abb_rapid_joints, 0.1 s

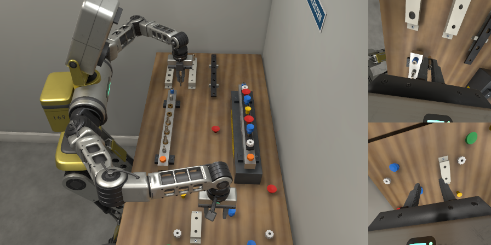R joints 118 65 -121 77 -77 88 -75, 469 -458 132, 0 0 -100, -99 11 0, 46. L joints 84 65 -77 115 -90 98 -46, 392 276 110, 0 0 -100, 99 -12 0, 10. Torso joints 388. Base. Camera 354 -1013 1113, 3 70 -71, 100 -5 -2
T_ROB_R: MoveAbsJ [117.8,64.6,-120.8,76.8,-77.2,87.6,-74.7], vmax, fine, tool0;
T_ROB_R: g_MoveTo 46.3;
T_ROB_L: MoveAbsJ [83.7,64.5,-77.1,115.3,-89.6,97.8,-46.2], vmax, fine, tool0;
T_ROB_L: g_MoveTo 10.3;
Set_torso [387.7];
Set_base [0.0,0.0,0.0];

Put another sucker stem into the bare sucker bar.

T_ROB_R: MoveAbsJ [117.8,64.6,-120.8,76.8,-77.2,87.5,-74.7], vmax, fine, tool0;
T_ROB_L: MoveAbsJ [83.9,57.9,-76.6,120.3,-88.5,98.8,-34.5], vmax, fine, tool0;
T_ROB_L: g_MoveTo 0.3;
